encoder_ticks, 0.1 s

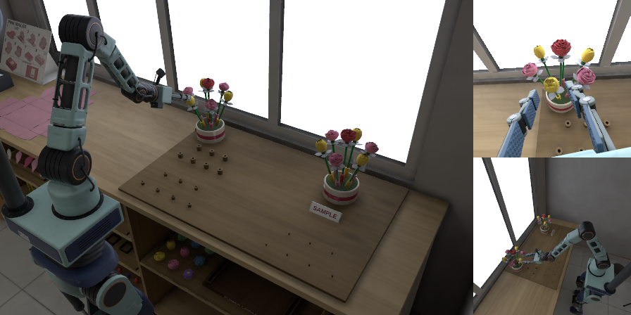R joints -14 27 3 123 22 -30 -23, 655 128 284, 86 6 -51, 15 -98 14, 53. Torso joints 434. Base. Camera -507 -971 1152, 65 47 -60, 56 -83 -3
1890,2359,2077,3442,2297,1701,1786,53,434,0,0,2048

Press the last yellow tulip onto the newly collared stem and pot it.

1880,2286,2072,3505,2313,1713,1778,53,434,0,0,2048
